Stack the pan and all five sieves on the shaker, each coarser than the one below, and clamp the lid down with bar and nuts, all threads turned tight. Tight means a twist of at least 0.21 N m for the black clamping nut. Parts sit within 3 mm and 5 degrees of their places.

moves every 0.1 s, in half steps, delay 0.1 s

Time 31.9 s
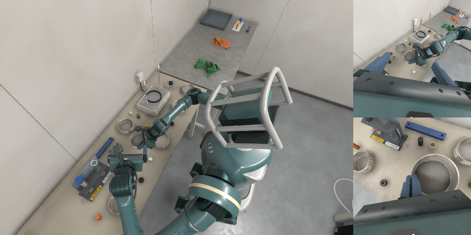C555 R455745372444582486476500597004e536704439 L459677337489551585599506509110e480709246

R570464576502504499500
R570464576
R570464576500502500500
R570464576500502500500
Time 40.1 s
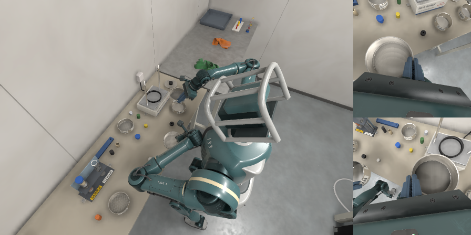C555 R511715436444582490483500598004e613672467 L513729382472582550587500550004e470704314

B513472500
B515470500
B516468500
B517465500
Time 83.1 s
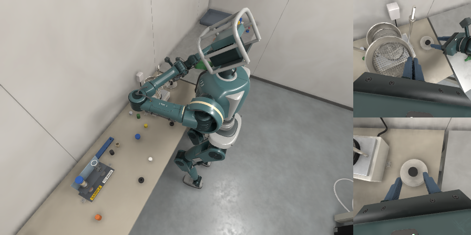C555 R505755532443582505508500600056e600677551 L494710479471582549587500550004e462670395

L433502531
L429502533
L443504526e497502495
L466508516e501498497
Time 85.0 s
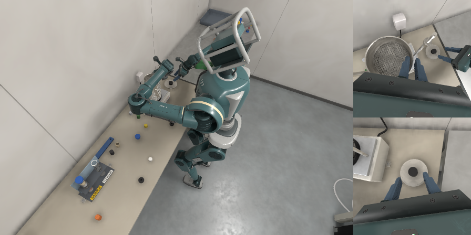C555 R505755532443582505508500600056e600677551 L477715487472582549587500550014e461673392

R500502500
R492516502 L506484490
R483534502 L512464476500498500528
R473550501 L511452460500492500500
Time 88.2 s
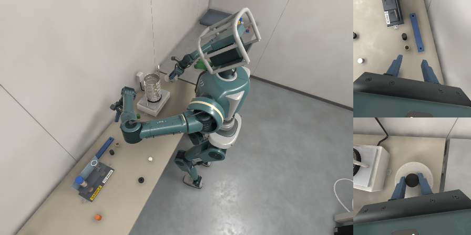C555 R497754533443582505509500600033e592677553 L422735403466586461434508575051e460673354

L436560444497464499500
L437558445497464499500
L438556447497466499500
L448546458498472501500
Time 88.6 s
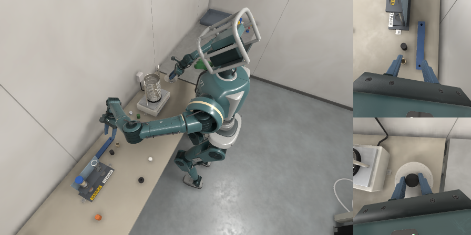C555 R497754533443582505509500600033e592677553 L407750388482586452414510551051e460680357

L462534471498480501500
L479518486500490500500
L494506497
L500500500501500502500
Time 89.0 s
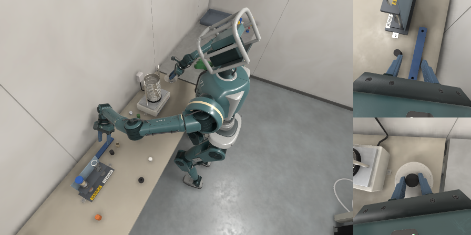C555 R497754533443582505509500600033e592677553 L400756383488585449409511539051e460685364

hold
hold
hold
hold
R501472493
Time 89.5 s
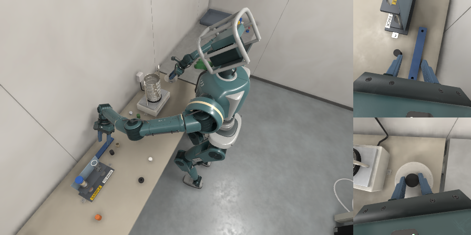C555 R497754533443582505509500600033e592677553 L400756383488585449409510539051e460685364

R502444483
R503418476 L500500500
R504404473
R503396471
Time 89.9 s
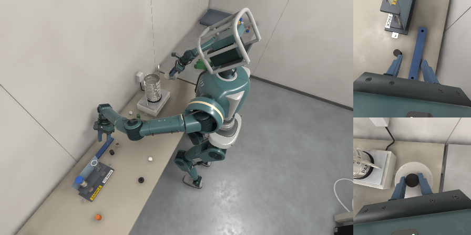C555 R497741529443582505509500600033e595675552 L400756383488585449409510539051e460685364

R504394469500498500500
R503394467e501472497
R503394467
R500398462
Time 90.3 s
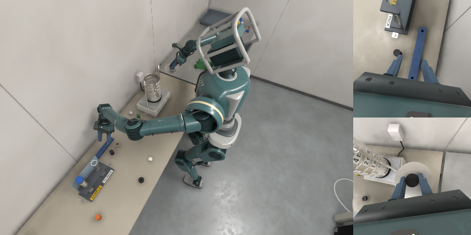C555 R498718522443582504508500600033e598670552 L400756383488585449409510539051e460685364

R497402452
R490412439502498499500
R485426429502496499500e435454501
R476446417500496500500e418452494
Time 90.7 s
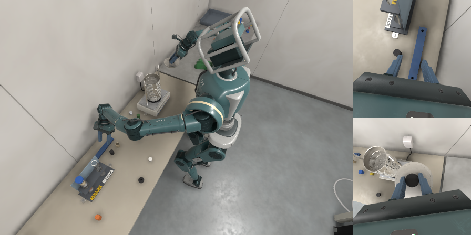C555 R497698511443582504507500600033e590664553 L400756383488585449409510539051e460685364

R472470409500496500500e405454487
R467498404498494501500e401462480
R462518404498494501500
R462536407500494500500
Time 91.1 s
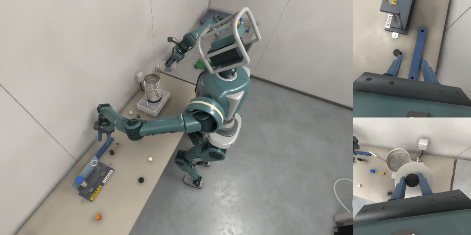C555 R490694491443582502504500600033e571654550 L400756383488585449409510539051e460685364

R465544414500494500500
R473538433
R481528456498498501500
R491516480
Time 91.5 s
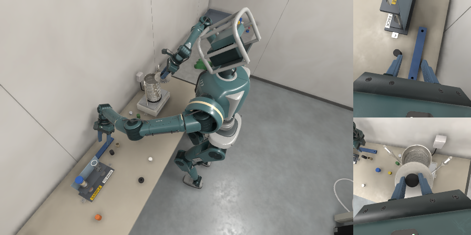C555 R483702475443582501501500600033e549653542 L400756383488585449409510539051e460685364

R497504495
hold
R500498500
R496500502
R477500512e502494499
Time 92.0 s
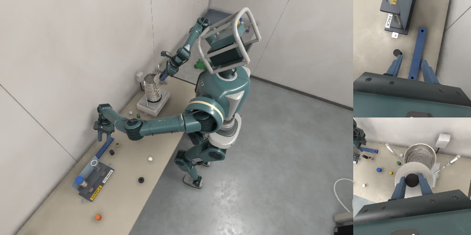C555 R483703473442582500500500600033e546654541 L400756383488585449409510539051e460685364

R453500523
R436500529
R431504532
R446508527
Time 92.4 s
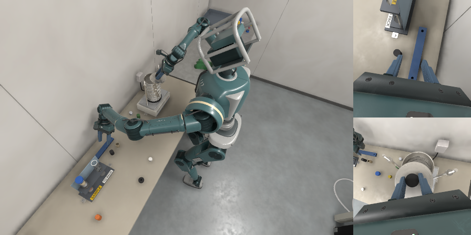C555 R474703477443582500500500600033e545654541 L400756383488585449409510539051e460685364

R466510516
R485514506
R496518502
R502518499
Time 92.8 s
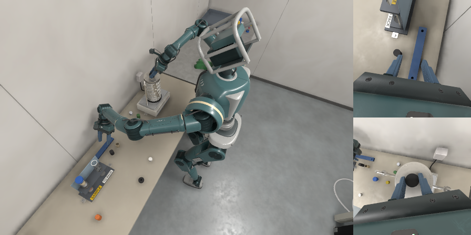C555 R466706481443582500500500600033e544657540 L400756383488585449409510539051e460685364

R502514499
hold
R500502500
hold
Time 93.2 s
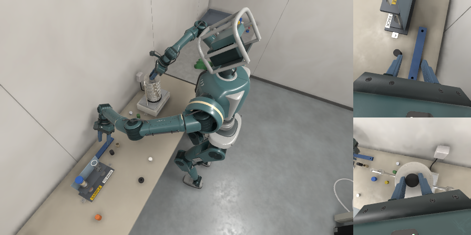C555 R466709481443582500500500600033e543659540 L400756383488585449409510539051e460685364

hold
R500500500500500500517
hold
hold
hold
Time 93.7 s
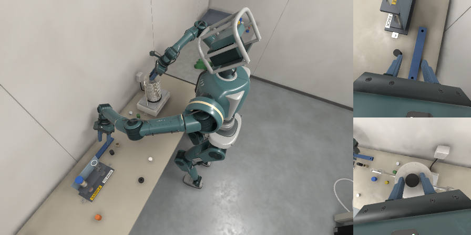C555 R466709481442582500500500600046e543659540 L400756383488585449409510539051e460685364

hold
hold
R507488501500498500500 L494510497502502504500
R520468499 L481528494506502511500
R531446490500492500500e520470503 L474546485507502512500
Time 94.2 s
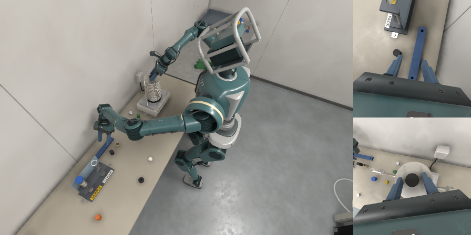C555 R466708481443582500500500600050e544658540 L399757383486585450409509540051e460686364

R536428478502484499500e522462502 L473558476504502512500
R531432472502478499500e518464500 L480558475502502508500
R522454470501478497500 L486546478
R521484466501476497500 L492530484501500502460
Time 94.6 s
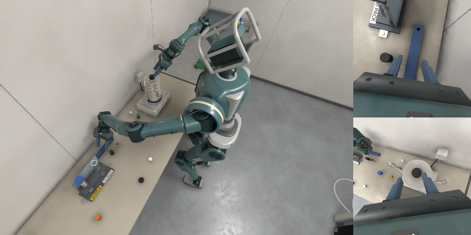C555 R473695477443582494490499599050e548651541 L394768378479585452409501541051e461691364

R526516459501472497500 L496512493500500500460
R535546452501468497500 L500502500500500500460
R543568450501466497500 L501500502500500500464
R547582448501466497500 L500500500
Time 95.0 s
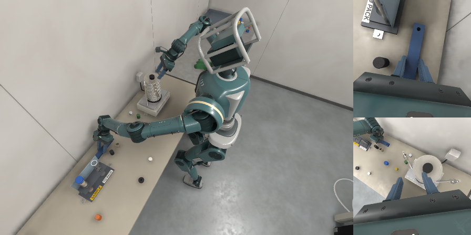C555 R479697469447583484470499595050e548652541 L393771376479585453409500541030e462694365

R546586450499468498500e487540500
R545588453499472498500
R544590456501472497500
R544590459501474497500 L500486500
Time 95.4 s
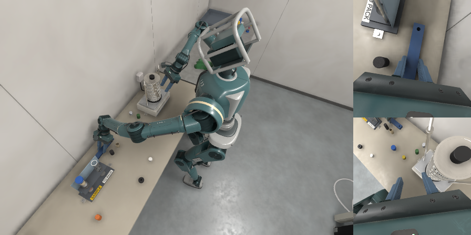C555 R488715458453584473449499586050e544661541 L393771376479585453409500541030e462694365

R542588459499474498500e479556491 L500458500
R544588459499474498500e481554490 L502428504500506500500
R545588460500474500500e482560483 L506408508500516500500
R543588461502474499500e480560479 L511412512500526500500
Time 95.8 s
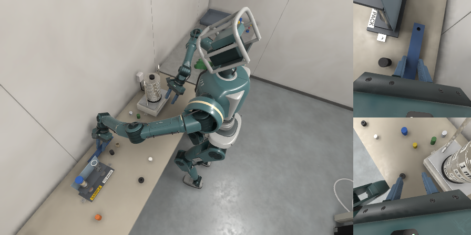C555 R497735449461585465433500574050e540673539 L393763377478586453410500543029e461689361

R541586462501476497500e482558478 L514426518500534500500
R535574468499480498500e487550480 L518446520500538500500
R525554475500484500500 L518454520502538499500
R515532485500490500500 L518456520502538499500
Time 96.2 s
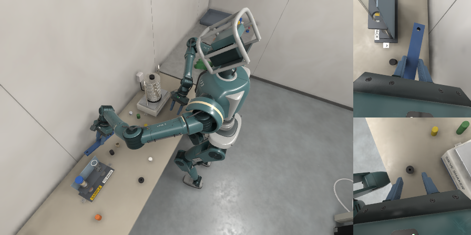C555 R505751442468586459422500562050e536686535 L396749379469585458420500560029e462679349

R508514494 L518456522500538500500
L518456522500536500500
L518456522500536500500
L518456522500538500500
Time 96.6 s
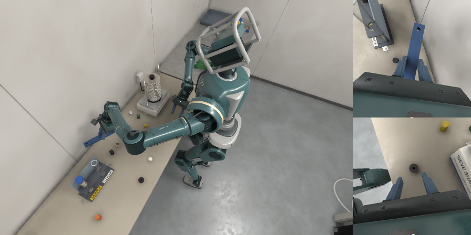C555 R508758439470585457418500557050e535689534 L400739385458586471443500582029e465674341

L520456521500538500500
L520456521500538500500
L518456522499538498500e515480474
L519456524499538498500e515480476
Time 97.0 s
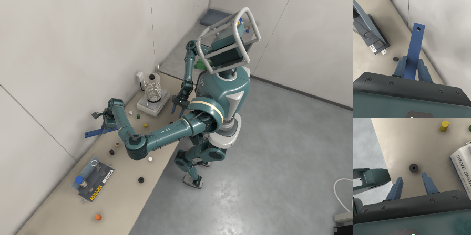C555 R508757439470585457418500557050e535689534 L404731388451586482465500594029e468671334

L521458523500536500500e514484479
L523458522500536500500
L524458524502538499500
L525460525502538499500
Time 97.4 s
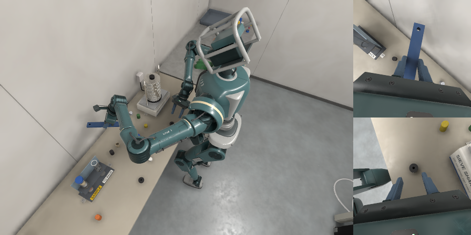C555 R508757439470585457418500557050e535689534 L409720394449586497496500600029e471667329

L526462527500538500500
L527462529500538500500
L528464531500538500500
L529464532500538500500
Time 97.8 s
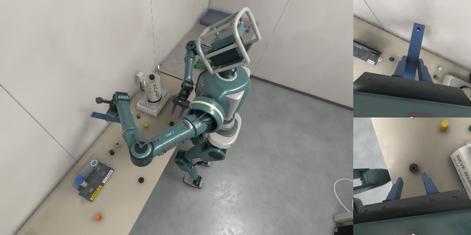C555 R508757439470585457418500557050e536689534 L414713399450586511521500598029e474666325

L531466533500538500500
L533468532500538500500
L534470534500536500500
L536470537502536499500
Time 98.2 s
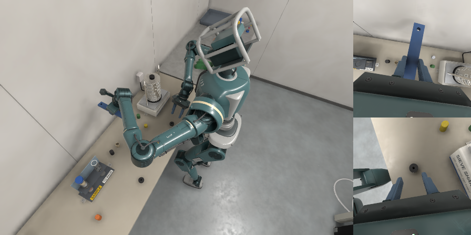C555 R508757439470585457418500557050e536689534 L422705407456586526551501586029e475665324

L538472541502538499500e498484505
L540474540500538500500
L541476542500538500500
L541478544500538500500
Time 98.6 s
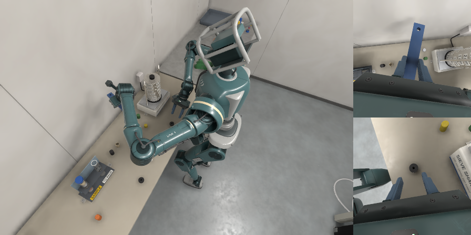C555 R508757439470585457418500557050e535689534 L429699415464586537573500569029e475662325

L542480545500538500500
L546482548500538500500
L547484550501538497500
L551488552501538497500
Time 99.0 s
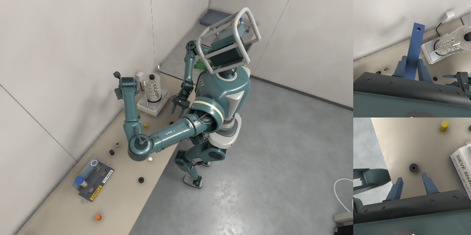C555 R508757439470585457418500557050e535689534 L439695425476586546589501545029e472661329

L552490554500538500500
L553492558500538500500
L555494561502538499500e479490545
L555498561502538499500
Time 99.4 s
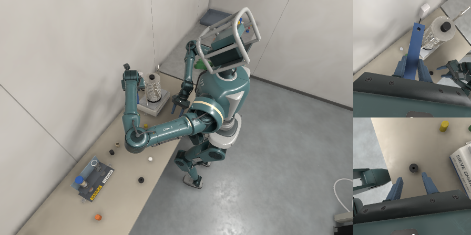C555 R508757439470585458418500557050e535689534 L448693435489586550598500522029e468660337

L558498562500538500500
L561498563500538500500
L561498563502538499500
L557500560502538499500
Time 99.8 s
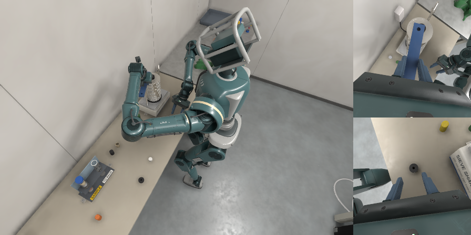C555 R508757439470585458418500557050e535689534 L462692450505586551599500490029e463658349

L557498560502536499500
L551498552500532500500
L537500539500524500500e496492548
L521498523502514499500e499494528
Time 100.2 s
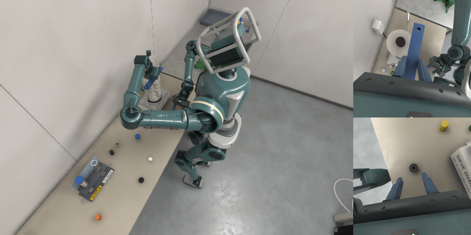C555 R508757439470585457418500557050e535689534 L474693463519586547593500464029e460659363

L509498509
hold
L500500500500500500500
hold
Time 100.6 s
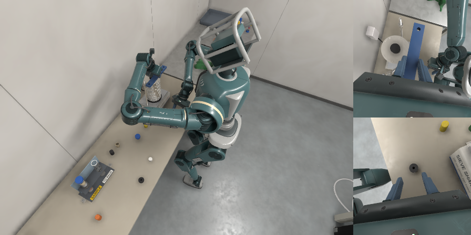C555 R508757439470585457418500557050e535689534 L477692466522586547591500458029e460658367

L491500509
L480502526
L473506544
L469506553
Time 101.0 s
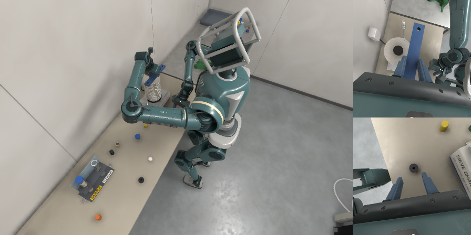C555 R508757439470585458418500557050e535689534 L474693470522586547591500458029e459659369

L467506549
L471504543
L481504528
L493500513
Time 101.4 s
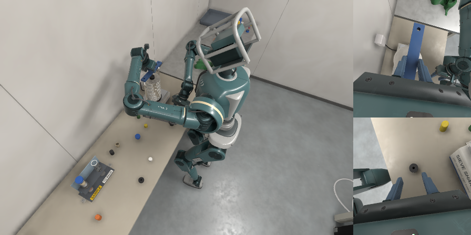C555 R508757439470585458418500557050e535689534 L468694480522586546591499458029e460660380

hold
hold
L499498498
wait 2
L500504500
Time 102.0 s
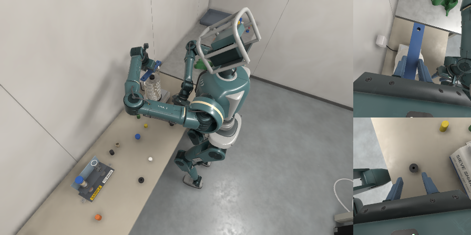C555 R508757439470585457418500557050e535689534 L467694480522586547591500458029e460660381

L500508500
L500510500
L500510500
L500512500
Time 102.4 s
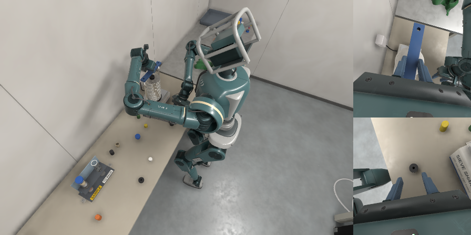C555 R508757439470585457418500557050e535689534 L467696481522586547591500458029e460661381

L500510500
L500510500
L502510499
L502512499
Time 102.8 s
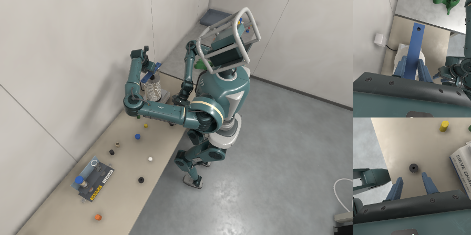C555 R508757439470585457418500557050e535689534 L467699481522586547591500458029e459662381

L500510500
L500510500
L500510500
L500510500
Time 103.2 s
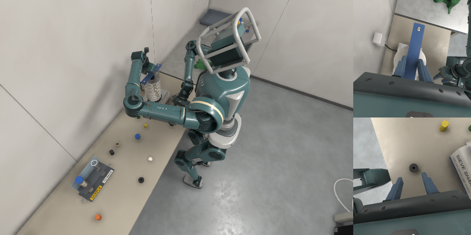C555 R508757439470585457418500557050e535689534 L467701481522586547591500458029e459663381

L500510500
L500512500
L500510500
L500510500
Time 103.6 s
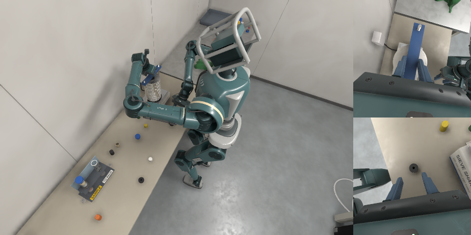C555 R508757439470585457418500557050e535689534 L467704481522586547591500458029e459665381

L500508500
L499508498
hold
L500500500500500500500
hold
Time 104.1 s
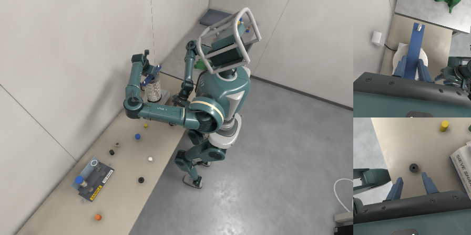C555 R508757439470585457418500557050e535689534 L467704481522585548591501458029e459665380

hold
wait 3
L499500498497500499521
hold
hold
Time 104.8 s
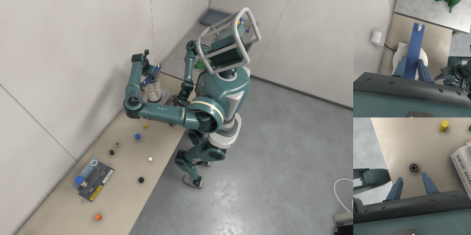C555 R508757439470585457418500557050e535689534 L467704481522586547591500458034e459665381

hold
hold
hold
R499502498 L500498500
R491516491 L495482487
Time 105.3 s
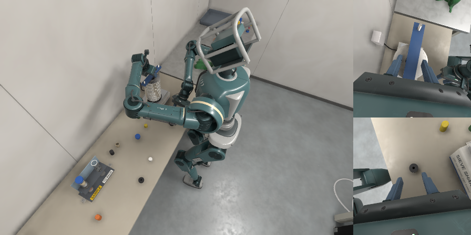C555 R508757439470585457418500557050e535689534 L467704481522586547591500458050e459665381

R482534483 L488462473500498500500
R474552473 L479454452500494500500
R470562469e477540460 L471460434500490500500
R473554471 L465472417500486500500
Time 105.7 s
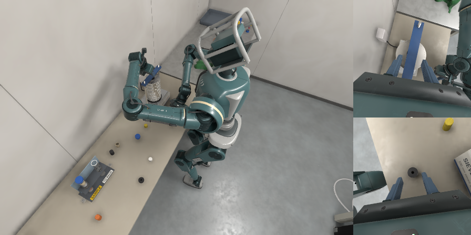C555 R503766435470586457418500557050e533694530 L464697473520586547592500461050e459662375

R482538480500500500460 L462484407500482500500
R493520490500500500460 L462490403500482500500
R498506496500500500460 L460490399498480501500
R500500500500500500463 L460490399498480501500
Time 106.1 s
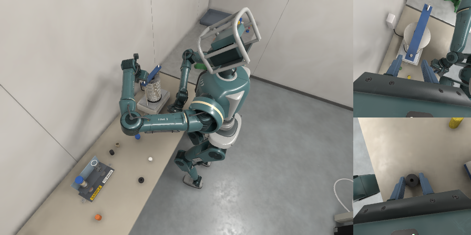C555 R500773431471586457418500557032e530700524 L456693453514585550596500473050e460662356

L462492400500480500500e532500412
L464496399499478498500e539502411
L467500395497476499500
L473508394498474501500
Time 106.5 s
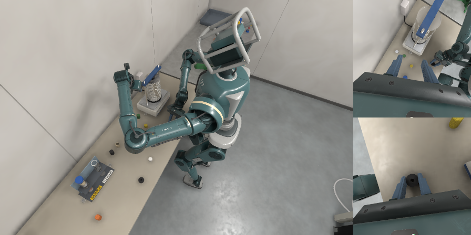C555 R500773431471586457418500557030e530700524 L448692431506586551599500489050e467663337

R500498500 L478516396500472500500
R500474500 L486524398500470500500
R499446503 L491532398498468501500
R497420511500504500500e493446517 L498542399498466501500
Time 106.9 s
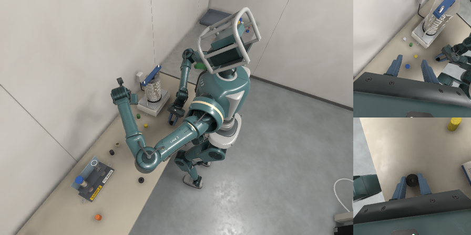C555 R500769432471586457418500557030e530698524 L444696409494585552599500510050e480667319

R493402522500510500500e498432526 L504548402499466498500
R487398539500516500500e512430535 L512554408499464498500
R481404553500522500500e526434540 L516556412498464501500
R478406561500526500500e534432543 L521560416498464501500
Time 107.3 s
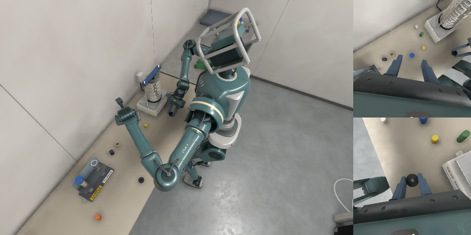C555 R498749438467585460424500564030e530686530 L446707388481586548593500536050e498671304

R478408564502528499500e537432539 L525564419500464500500
R477412567502530499500e542436536 L528566421500464500500
R477412571500530500500 L531566422500464500500e596498480
R478418578500532500500 L532568424500464500500e590500486
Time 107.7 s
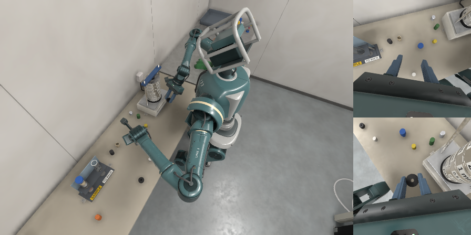C555 R493729452459586468439500579030e539671538 L451720371469585542580500560050e519672296

R475424581502532499500 L529568423499464498500e584500491
R474426587502534499500 L528568421498462501500e576494498
R477430592500536500500 L530570420498462501500e571496501
R478436598501538502500 L533568421500464500500e565498504
